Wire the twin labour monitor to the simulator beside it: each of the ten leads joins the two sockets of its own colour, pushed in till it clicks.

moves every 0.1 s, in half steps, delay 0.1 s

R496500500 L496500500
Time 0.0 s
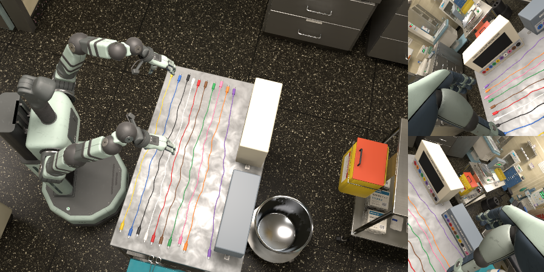C568 R465883395500600500600500501081t513490603i518589604m503590605r489590602e386887389 L463908491500600500400500498081t513510603i518411604m503411605r489410602e378883509

B504502496
B513507487
B525513475
L509504505 B536518464
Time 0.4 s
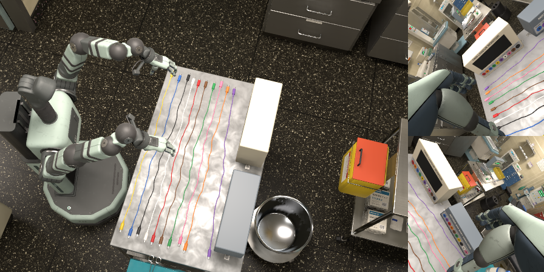C568 R465883393500600500600500499081t513490603i518589604m503590605r489590602e387887389 L465907489501600501400501501081t513510603i518411604m503411605r489410602e381883509

B544522456
B550525451
B550524451
B545522455
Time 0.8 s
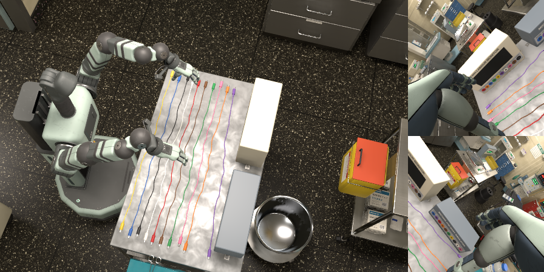C568 R477884386500600500599500487081t513490603i518589604m503590605r489590602e398887391 L488908482500600500401500512081t513510603i518411604m503411605r489410602e406883510

B537519462
B527514472
B516508484
hold
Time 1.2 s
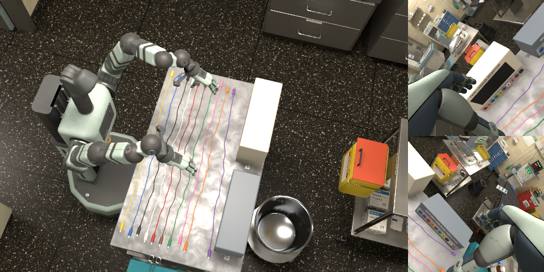C568 R486883377500600500597500475081t513490603i518589604m503590605r489590602e407886391 L508908471500600500403500524081t513510603i518411604m503411605r489410602e429883510

hold
hold
hold
hold
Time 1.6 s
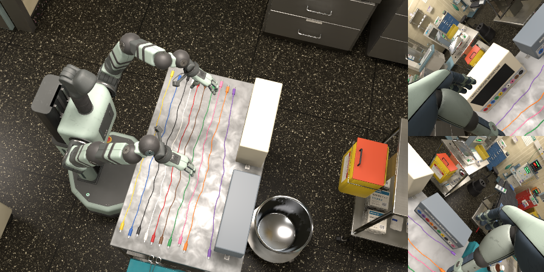C568 R484883377500600500597500475081t513490603i518589604m503590605r489590602e407886391 L507907470501600500403501524081t513510603i518411604m503411605r489410602e431883509

hold
hold
hold
hold
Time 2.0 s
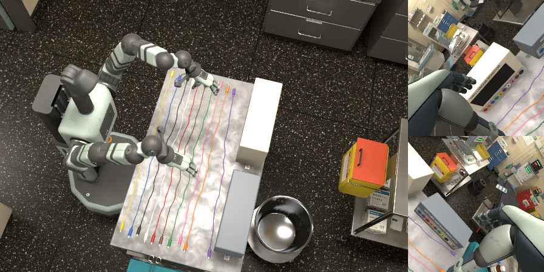C568 R486883377500600500597500475081t513490603i518589604m503590605r489590602e408887391 L508908470500600500403500524081t513510603i518411604m503411605r489410602e431883509

hold
E501502
E510513
E521528
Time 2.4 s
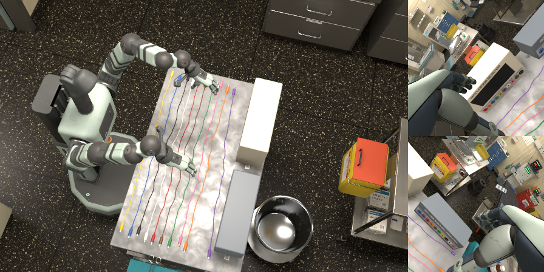C568 R486883377500600500597500475081t513490603i518589604m503590605r489590602e408887391 L508908470500600500403500524081t513510603i518411604m503411605r489410602e431883509

E527536
E521528
hold
hold
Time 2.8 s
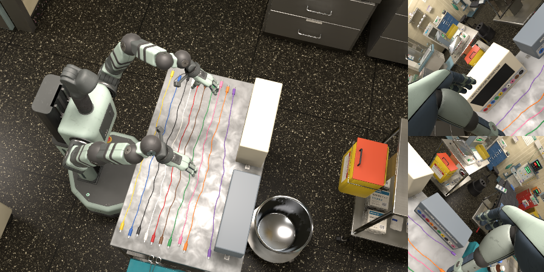C568 R486883377500600500597500475081t513490603i518589604m503590605r489590602e408887391 L508908470500600500403500524081t513510603i518411604m503411605r489410602e431883509

hold
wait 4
Li499500500m500507500r500502500
Li497500500m500525495r500521501
Li496500500m501545478r501546487
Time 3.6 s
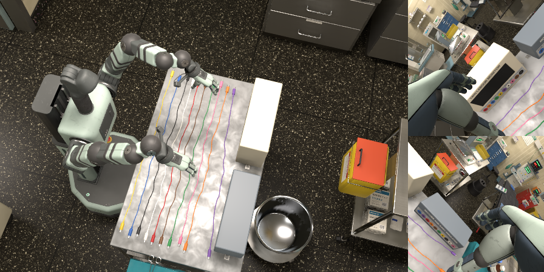C568 R486883377500600500597500475081t513490603i518589604m503590605r489590602e408887391 L508908470500600500403500524081t513510603i518411604m503412605r489410602e431883509

Li496500500m502545461r502551466
Lm501528463r502536454
Lm500510480
Lm501502494
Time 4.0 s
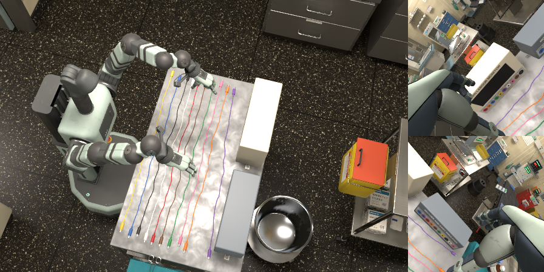C568 R486883377500600500597500475081t513490603i518589604m503590605r489590602e408887391 L508908470500600500403500524061t513510603i513412604m505462572r491464573e431883509

Lm500501497r500500495
hold
Ri499500500m500493500r500498500 Lm500500497
Ri497500500m500474495r500479500
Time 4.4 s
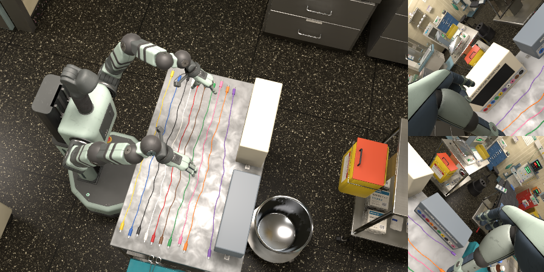C568 R486883377500600500597500475081t513490603i518589604m503590605r489590602e408887391 L508908470500600500403500524060t513511603i513412604m505464564r492466556e431883509

Ri496500500m501455478r501453487
Ri496500500m502455461r502449465
Rm501472463r502465454
Rr501488467
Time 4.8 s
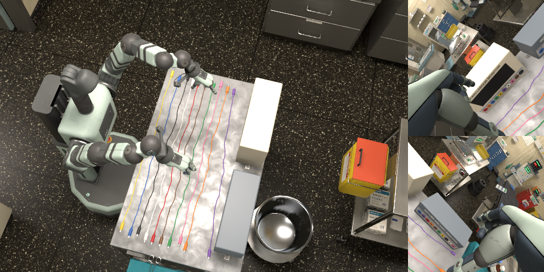C568 R486883377500600500597500475066t513490603i514589604m504547586r490547591e408887391 L508908470500600500403500524060t513511603i513412604m505463562r491466556e431883509

Rr501498484
Rm500500497r500500495
hold
Re498494501
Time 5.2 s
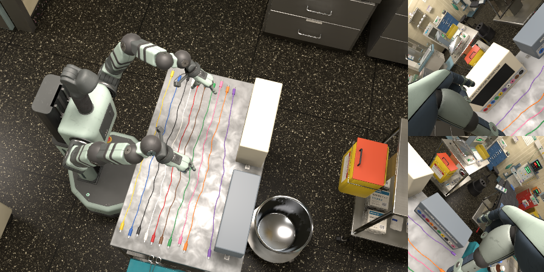C568 R486883377500600500597500475060t513489603i513588604m505537563r492534557e408887391 L508908470500600500403500524060t513511603i513412604m505463562r491466556e431883509

Re490484503
R496500501e485472504 Le508486516
R497502503e484466508 Le510482520
Re483458513 Le511478524
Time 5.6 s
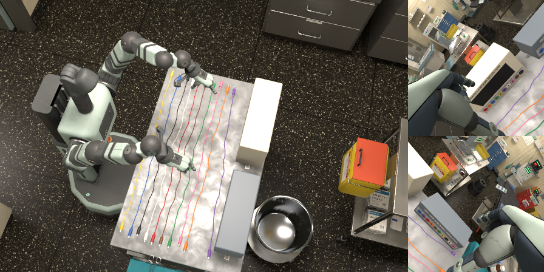C568 R486883377500600500597500475060t513489603i513588604m505537562r491534556e405883392 L508908470500600500403500524060t513511603i513412604m505463562r491466556e432881511

Re482454517 Le512474528
Re483450523 Le513472527
Re486448526 Le513470527
R498500501e491448529 Le515470525
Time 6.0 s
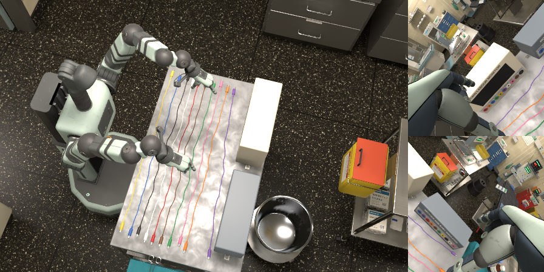C568 R486883377500600500597500475060t513489603i513588604m505537562r491534556e401873395 L508908470500600500403500524060t513511603i513412604m505463562r491466556e433876517

Re494450531 Le515470525
Re498454530 L499500502e516470521
Re499456529 Le515472519
Re502462524 L498498501e514474515
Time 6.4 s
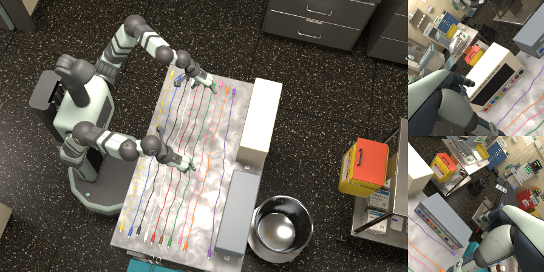C568 R486883377500600500597500475060t513489603i513588604m505537562r491534556e398862402 L508908470500600500403500524060t513511603i513412604m505463562r491466556e436869522

Re503468520 Le511478511
R496498501e504474515 Le510480508
R496496499e505478511 Le510484506
Re506486507 L496496501
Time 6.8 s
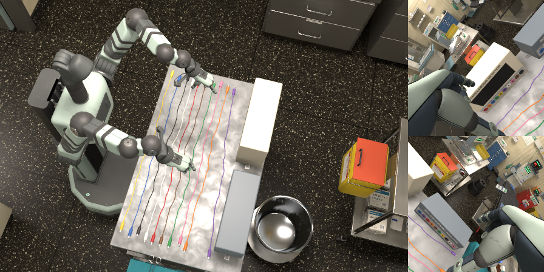C568 R486883377500600500597500475060t513489603i513588604m505537562r491534556e398855407 L508908470500600500403500524060t513511603i513412604m505463562r491466556e438864526

L498496501501500498500
R498500501
L498498499500500500500
hold
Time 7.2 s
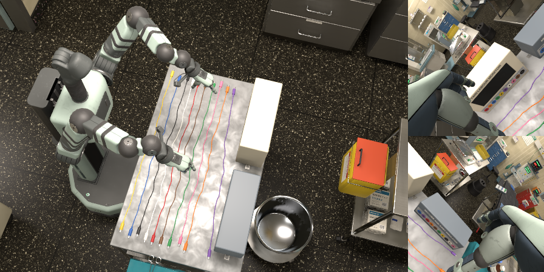C568 R486883377500600500597500475060t513489603i513588604m505537562r491534556e398853409 L508908471501600501403501524060t513511603i513412604m505463562r491466556e438862526

hold
L496498501
R499506496t500503501i500497501 L499504504502500499500t500497501i500503501
R503524487t500506501i500493501 L505516511504500499500t500494501i500507501
R508546475t500509501i500490501 L515532519508500498500t500491501i500510501
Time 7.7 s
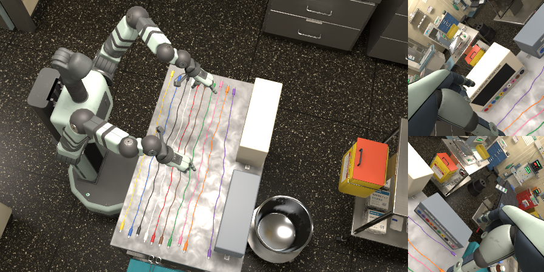C568 R486884377500600500597500475060t513490603i513587604m505537562r491534556e399853408 L508908471500600501403500524060t513510603i513413604m505463562r491466556e438862526

R515568463t500511501i500489500 L526548528512500497500t500489501i500511500
R521582453496498501500t500511500 L532562535515500496500t500489500
R522590449489494499500t500511500i500494499 L537570540519500495500t500489500i500506499
R520592449483490498500t500511500i500493500 L538572542521500494500t500489500i500507500
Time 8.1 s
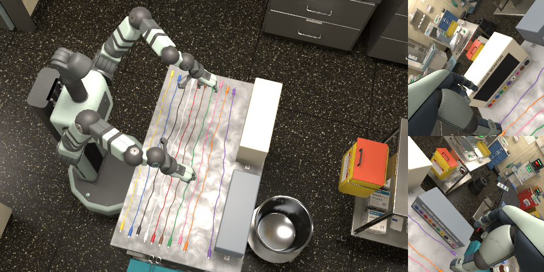C568 R489897370500600499597500476042t513501605i513574606m505537562r491534556e404856408 L513918477502600509403500524041t513499605i513426606m505463562r491466556e442865527

R520596449479488499500t500510500i500495500 L537574544521500494500t500489500i500510500
R520596451475486498500t500503500i500495500 L537574544521500492500t500490500i500511500
R520598451475484498500t500502500i500495500 L538576544521500492500t500491500i500511500e537534492
R522598451475484498500t500502500 L538576544521500494500t500492500i500508500
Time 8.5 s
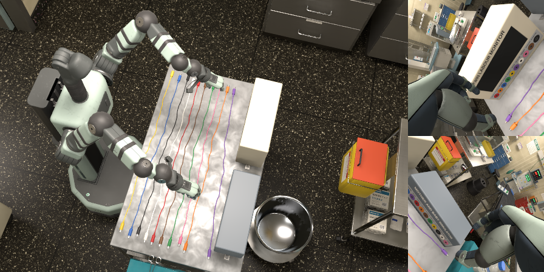C568 R494917358501599485599497484027t513512605i513568605m505537562r491534556e414862410 L522934486506597524403500524024t513486605i513436606m505463562r491466556e447870527

R522598451475484498500t501511498i501489498m500500499r500500499e548540477 L538576542521500494500t500492500i500506500
R520598449473484499500t500500499i500499500m501500500r500499500e547544473 L537578540521500494500t500496500i500505500
R518598450475486498500t499500500 L536576540521500494500t500500499i500502500
R518598452475486498500t499496501m500500501 L534578541521500494500t500489497i501512497m500500499r500500498
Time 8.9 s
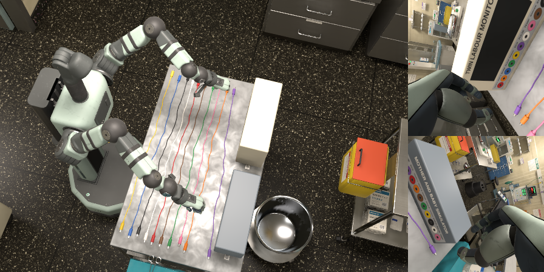C568 R499936349504595469600494496019t513517604i513560605m505537562r491534555e424870406 L530948495509592537403500524012t513478605i513443606m505463562r491466556e455877524

R521598453475484498500 L534578541521500494500t500499500i500501500m500500501r500500499
R519600454475484498500r500501500 L536580540521500494500t500496499i500505498m500500499
R519604454475484498500 L536582540521500492500t500503501i499495501m500500501r500500501
R517600454475486498500 L531580537519502493500
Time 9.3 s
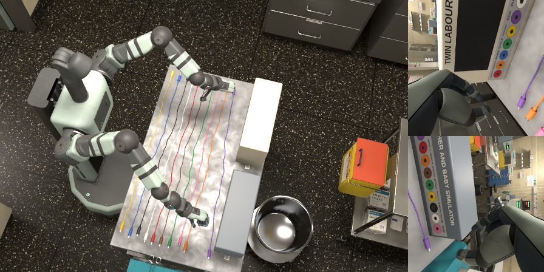C568 R504960337510587451599494510024t512514605i513564606m505537563r491533556e434884400 L539967505513584553403499524005t513474604i513449605m505463562r492466555e462887519

R516598459475486498500 L527576532519500495500e528570474
R513592463477486498500 L522570529517500495500
R509582473481488497500 L516560523515500496500
R505566480485490498500 L510548516512500497500
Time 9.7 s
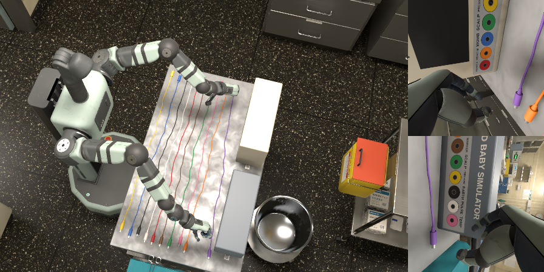C568 R508981327516577438598496521024t512514605i513564606m505537563r491534556e441901394 L545983513516575564403500525008t513475604i513447605m505463563r491466556e468900514

R503548489489494499500 L504538509507500496500
R500530494494496500500 L499526504
R498514499498498499500
L498500501500500500500
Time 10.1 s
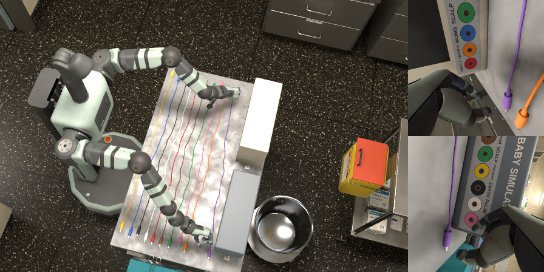C568 R510992324520571433596498527024t512514605i513564606m505537563r491534556e442912391 L547992515518571568403500525008t513475604i513447605m505463563r491466556e470908510

hold
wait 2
R499498502 L496498501
R497496503 L494496502
hold
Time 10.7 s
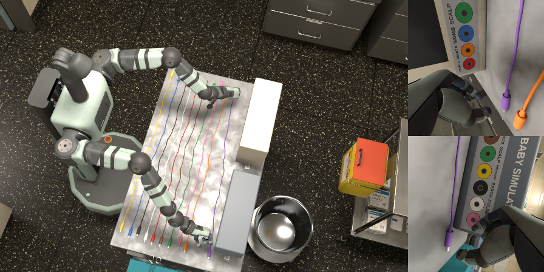C568 R510992324521571432596497527024t512514605i513564606m505537563r491534556e442913391 L547992515518571568403500525008t513475604i513447605m505463563r491466556e470908510

hold
hold
R507514496500502500500 L499516498500494500500
R514532490500504500500 L503536497500490500500
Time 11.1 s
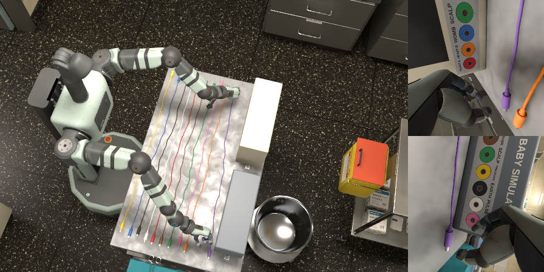C568 R509992324521571432596497527024t512514605i513564606m505537563r491534556e442912391 L547992515518571568403500525008t513475604i513447605m505463563r491466556e470908510

R514548490501506502500 L503548495500488500500
R509550494 L501546498500488500500
R502538499 L498536499500492500500
R500524500i499502500 L497524503
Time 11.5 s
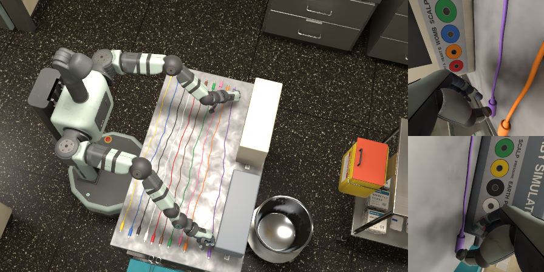C568 R512999322518571432597498524023t512514605i513562605m505537563r491534556e442921387 L548999514512571570401500517008t513475604i513447605m505463563r491466556e471918505

L499510502
R499502502500502500500i499503500
Ri499504500
Rt500503500i499499500
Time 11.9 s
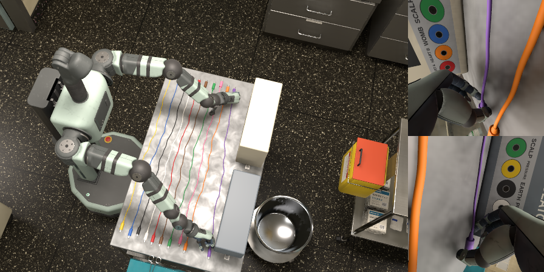C568 R512999322518571432597498524023t512514605i513562605m505537563r491534556e442924386 L548999514511571570401500516008t513475604i513447605m505463563r491466556e471922503

Rt500506500i500495500
hold
Rt500506500i500495500 Li500499500
Rt500505500i500495500
